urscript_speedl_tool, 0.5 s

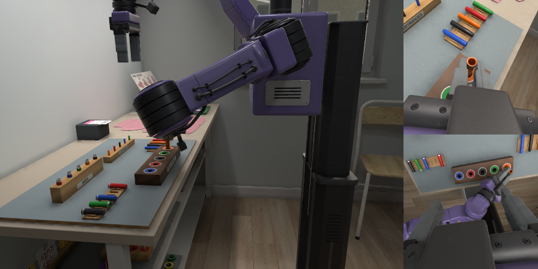R -213 6 899, 0 100 0, 13 0 99, 94. L -130 286 1032, -24 57 78, 96 0 29, 14. Base. Camera 1183, -1 26 96, 100 3 0

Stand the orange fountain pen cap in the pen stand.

speedl(in_tool([0.000, 0.000, 0.000, 0.00, 0.00, 0.00]), a=5) # right
rq_move(0) # right
speedl(in_tool([-0.020, 0.001, 0.014, 0.00, 0.00, 0.00]), a=5) # left
rq_move(255) # left
set_base([0.000, 0.000, 0.000])
